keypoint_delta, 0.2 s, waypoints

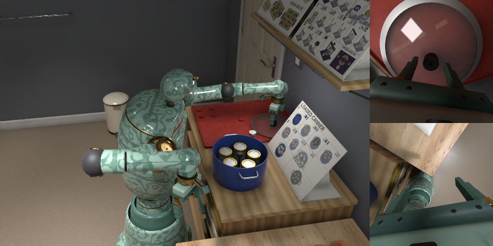R -3 905 853, 0 100 0, -57 0 -82, 110. L 498 1050 1639, -2 100 0, 52 1 86, 62. Base. Camera 1100, -1 54 84, 100 1 0

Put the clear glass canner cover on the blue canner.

R500500500 L500512500 B500500500
